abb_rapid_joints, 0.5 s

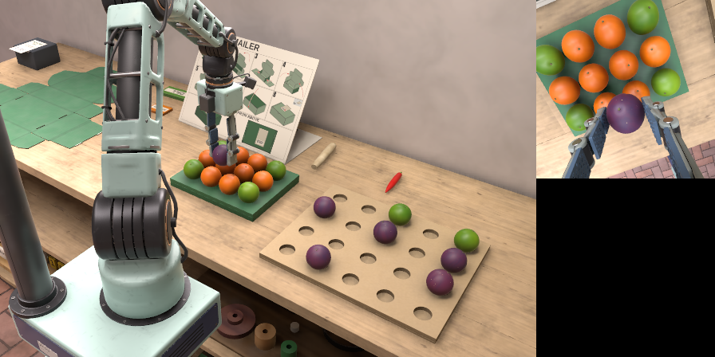R joints -37 33 -18 96 12 54 23, 499 205 130, -2 -2 -100, -15 -99 2, 50. Torso joints 355. Base. Camera -401 -537 842, 69 46 -56, 56 -83 0
MoveAbsJ [-37.5,33.3,-18.4,95.6,11.6,54.4,23.4], vmax, fine, tool0;
g_MoveTo 50.2;
Set_torso [354.8];
Set_base [0.0,0.0,0.0];

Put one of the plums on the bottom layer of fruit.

MoveAbsJ [-38.7,39.4,-14.9,82.9,11.3,59.7,21.9], vmax, fine, tool0;
g_MoveTo 47.8;
